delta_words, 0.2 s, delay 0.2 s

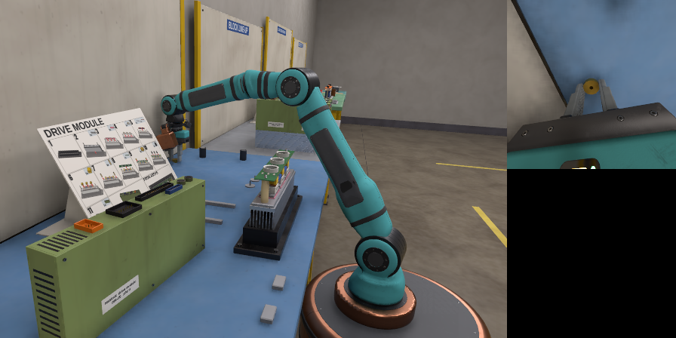R -313 414 1513, 0 100 0, 97 0 -26, 27. Camera 433, 1 28 96, 100 -4 0

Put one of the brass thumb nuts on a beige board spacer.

R right 2 up 26 near 5 close 27
